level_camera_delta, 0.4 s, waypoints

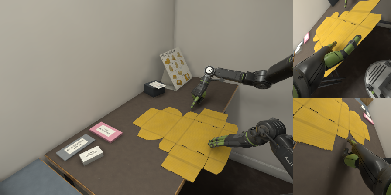R 329 592 1006, 7 100 3, -80 8 -59, 0, tips 26 84 87, 27 144 97, 5 40 64, -10 37 59, -21 38 54. L 349 579 547, 5 100 -3, 64 -6 -77, 76, tips 108 -59 61, 27 -145 95, 5 -153 102, -18 -145 98, -38 -124 85. Base. Camera 1396, -2 46 89, 100 4 0

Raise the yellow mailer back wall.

R478505514496489508500t500500500i500500500m500500500r500499501l501500500 L538507509501501503499i500500500m500501500r500497496l500500500 B500500500
